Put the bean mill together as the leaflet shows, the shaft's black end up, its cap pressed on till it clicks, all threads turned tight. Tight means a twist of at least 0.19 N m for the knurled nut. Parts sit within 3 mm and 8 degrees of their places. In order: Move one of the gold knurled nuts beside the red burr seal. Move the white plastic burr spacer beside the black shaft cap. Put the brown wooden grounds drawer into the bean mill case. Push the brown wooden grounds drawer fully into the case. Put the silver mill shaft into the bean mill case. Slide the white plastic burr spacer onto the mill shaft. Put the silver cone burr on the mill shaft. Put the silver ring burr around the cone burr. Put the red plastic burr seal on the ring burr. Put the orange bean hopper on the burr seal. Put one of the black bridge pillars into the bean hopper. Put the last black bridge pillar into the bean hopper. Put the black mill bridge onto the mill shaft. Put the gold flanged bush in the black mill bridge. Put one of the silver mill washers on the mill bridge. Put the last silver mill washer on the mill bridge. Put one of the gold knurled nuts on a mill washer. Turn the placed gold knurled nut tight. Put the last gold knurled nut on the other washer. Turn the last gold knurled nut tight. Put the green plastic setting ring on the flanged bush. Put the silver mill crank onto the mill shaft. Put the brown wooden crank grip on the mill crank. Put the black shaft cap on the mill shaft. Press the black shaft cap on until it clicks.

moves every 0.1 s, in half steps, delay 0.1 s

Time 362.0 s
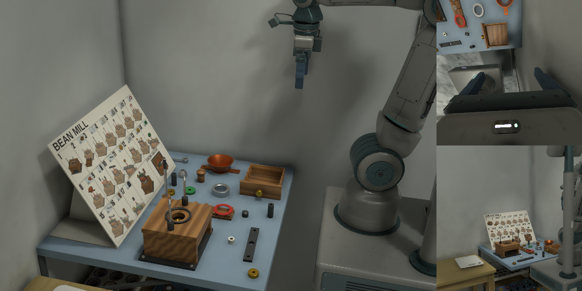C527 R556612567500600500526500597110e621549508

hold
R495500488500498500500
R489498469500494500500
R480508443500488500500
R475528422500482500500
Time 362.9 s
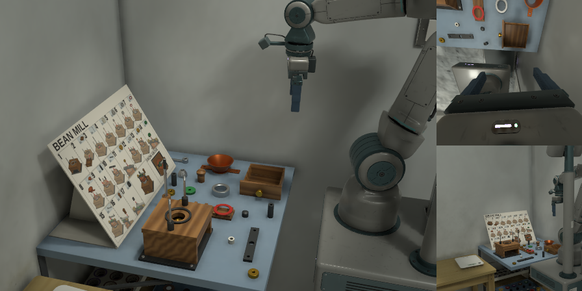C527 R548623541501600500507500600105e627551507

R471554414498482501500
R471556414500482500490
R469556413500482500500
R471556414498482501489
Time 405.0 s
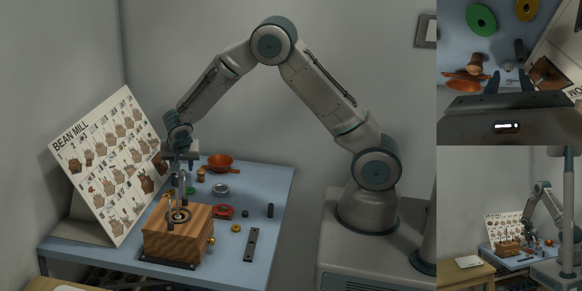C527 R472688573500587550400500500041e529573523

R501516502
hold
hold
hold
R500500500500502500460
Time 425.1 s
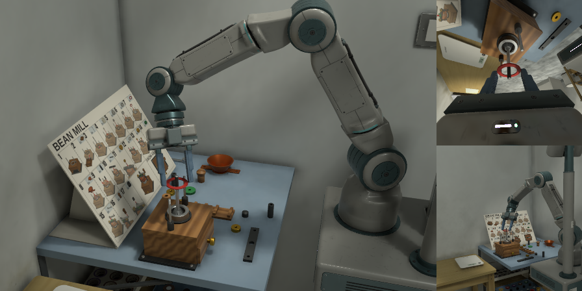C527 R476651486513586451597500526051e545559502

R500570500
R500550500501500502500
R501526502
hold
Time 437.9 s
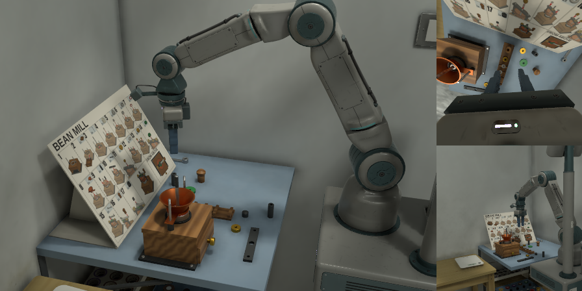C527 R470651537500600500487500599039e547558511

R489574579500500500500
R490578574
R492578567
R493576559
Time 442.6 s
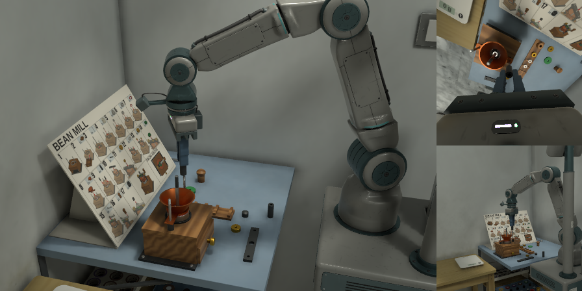C527 R479640500500600500474500597015e561551502

R501510502
R501512502
R500510500498500501500
R500508500
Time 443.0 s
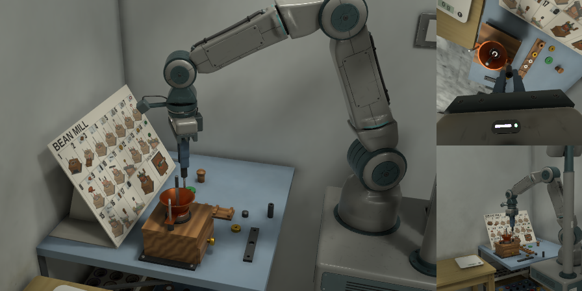C527 R479642501501600499474501597015e561552502

hold
hold
hold
R500518500
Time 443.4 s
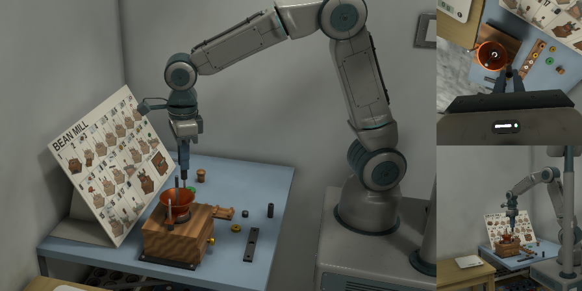C527 R479643501500600499474501597015e561552502

R500536500
R500548500
R500546500501500502500
R500538500
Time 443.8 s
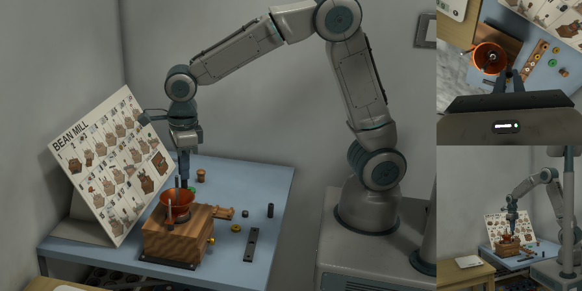C527 R479653501500600499474501597015e557553502

R500528500
R500514500
hold
hold
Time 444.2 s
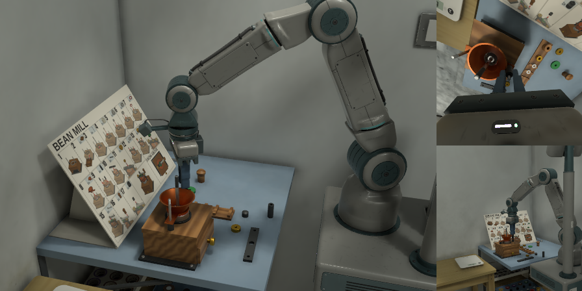C527 R479655500500600500474500597015e556554502

R498500501502500499510
R498500501500500500509
R500500500500500500500
hold
R510486502502502496500
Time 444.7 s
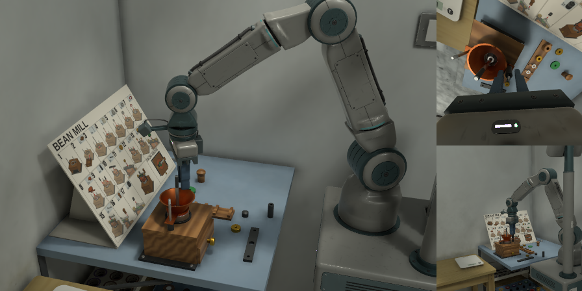C527 R479656501500600500474500597024e556554502

R526462509502508490500
R555454518504510483500
R586472529504512480500
R604498535503512479503
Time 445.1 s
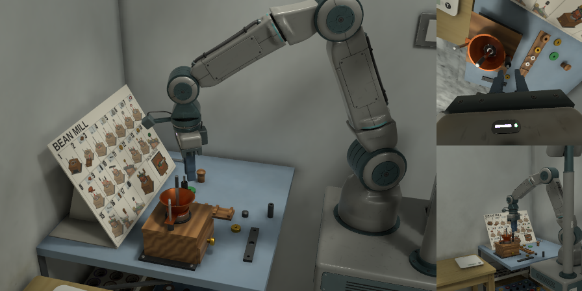C527 R487649503509600502479500598024e563551503

R609516538503512482500
R607530535503510482500
R604540532503510482500
R600550533501510483503
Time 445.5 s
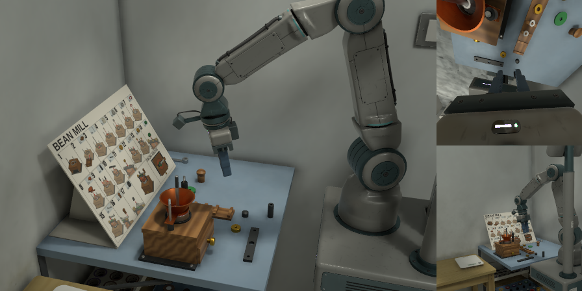C527 R510653510522598502488500599027e572548505

R594558532503510485500
R586566529501508483500
R576574524501508483500
R558572518503510485500
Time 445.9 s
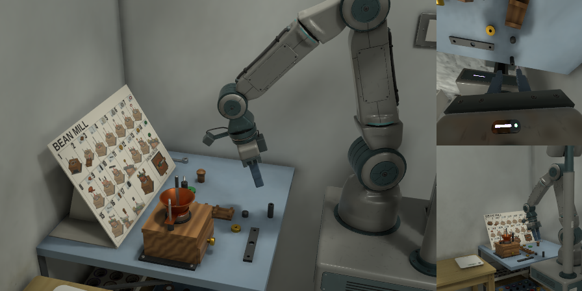C527 R530666517534594501495501600030e570549506

R535560510502508487500e442518494
R514540504501504492500
R504518502
hold
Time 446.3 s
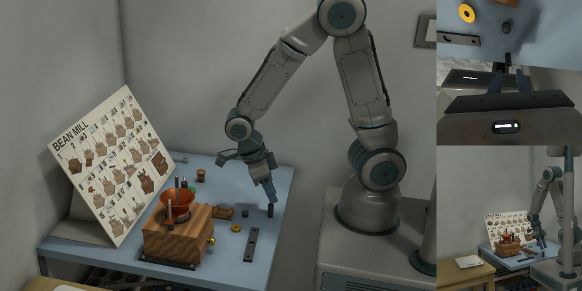C527 R536677519541591500500500600030e561551506

R500498500
hold
hold
R500512500
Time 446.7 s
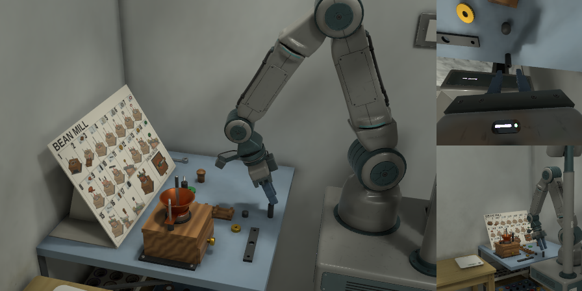C527 R537677519541591500500500600030e561551506

R499524498
R499524498
R500518500
hold
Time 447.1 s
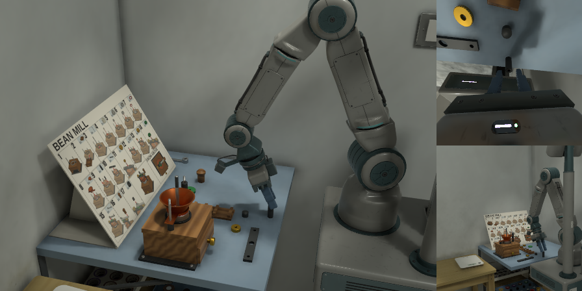C527 R536681518541591500500500600030e557553505

hold
R500500500
hold
R500500500498500501470
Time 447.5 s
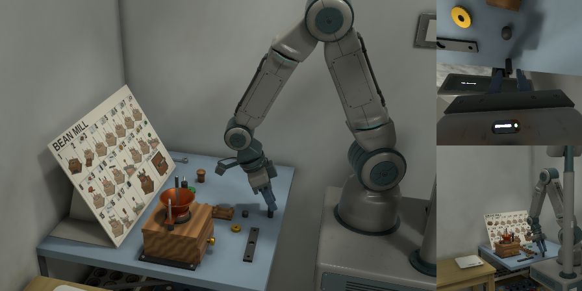C527 R536682518541591500500500600030e556553505

hold
hold
hold
R496496498
R485474492500496500500
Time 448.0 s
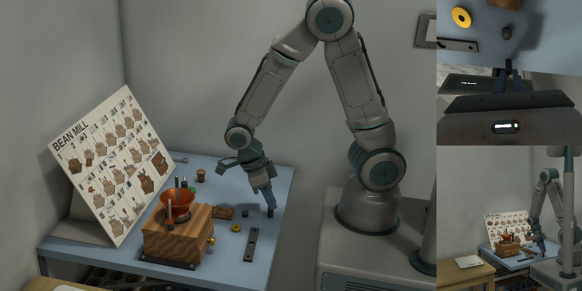C527 R536682518540591500500500600015e557553506

R470448481500492500500
R454434468500492500500
R439432457499492498500
R433434453500492497500
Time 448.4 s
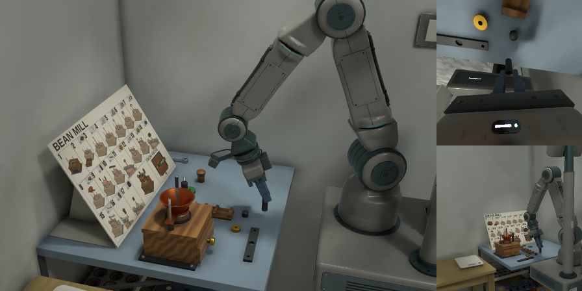C527 R527669512541591502494501600015e562551504

R430438450500494500500
R428440451500494500500
R427442449500494500500
R426446448500494500500
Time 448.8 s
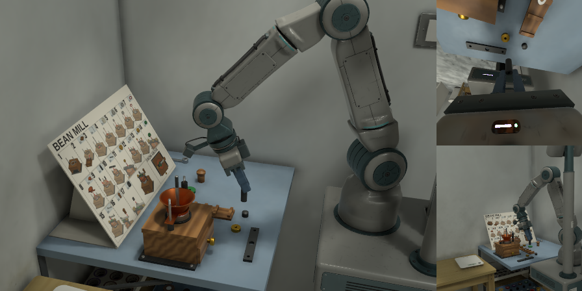C527 R513657503541591504489500599015e560552500

R426448448500494500500
R424448449499494498500
R423450448498492501500
R422454446498492501500
